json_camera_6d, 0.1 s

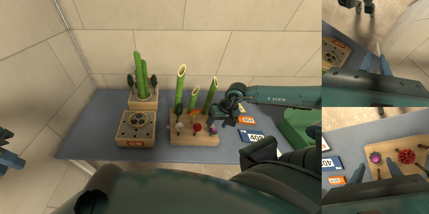R 276 92 588, -1 70 72, -100 1 -1, 62. L -349 137 273, 1 70 72, -93 27 -25, 24. Base. Head -22 46. Camera 637, 0 -70 -72
{"right": {"position": [0.276, 0.092, 0.588], "rotation": [0.015, 0.719, -0.695, -1.000, 0.006, -0.015], "gripper": 0.062}, "left": {"position": [-0.349, 0.137, 0.273], "rotation": [0.367, 0.667, -0.648, -0.930, 0.267, -0.252], "gripper": 0.024}, "base": [0.000, 0.000, 0.000], "head": [-0.385, 0.801]}

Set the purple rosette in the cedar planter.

{"right": {"position": [0.276, 0.092, 0.588], "rotation": [0.012, 0.721, -0.693, -1.000, 0.000, -0.018], "gripper": 0.061}, "left": {"position": [-0.349, 0.138, 0.273], "rotation": [0.367, 0.667, -0.648, -0.930, 0.267, -0.252], "gripper": 0.024}, "base": [0.000, 0.000, 0.000], "head": [-0.385, 0.801]}
